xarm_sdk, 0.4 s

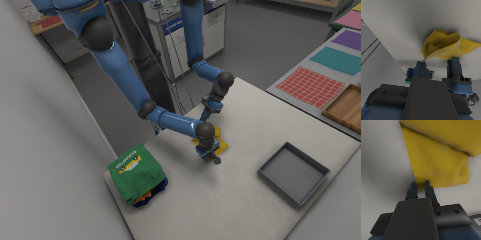R 473 -86 13, 1 3 -100, 10 99 4, 23. L 336 8 93, -6 -60 -80, 99 -10 0, 1. Base. Camera 760 -329 796, -56 28 -78, 61 77 -16
right.set_servo_cartesian([472.7, -86.4, 13.0, 178.0, 0.3, 174.0])
right.set_gripper_position(207)
left.set_servo_cartesian([336.3, 7.8, 93.4, -179.9, 37.3, 84.1])
left.set_gripper_position(8)
base.move(0.0, 0.0, 0.0)

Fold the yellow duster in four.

right.set_servo_cartesian([472.6, -80.4, 10.8, 177.9, 0.1, 174.0])
right.set_gripper_position(86)
left.set_servo_cartesian([336.7, 8.1, 93.4, -179.9, 37.3, 84.1])
left.set_gripper_position(5)
base.move(0.1, 0.0, 0.0)
